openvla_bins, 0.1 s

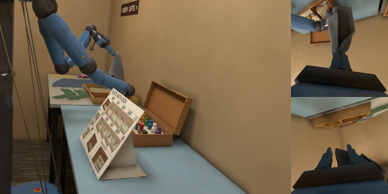R -150 -56 1937, -22 -8 97, -97 -7 -23, 47. L -216 -293 1884, 68 73 -7, 27 -17 95, 5. Base. Camera 1344, 11 -97 -20

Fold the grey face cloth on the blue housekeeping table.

128 128 128 128 128 128 128 128 128 128 128 128 128 13 128 128 128
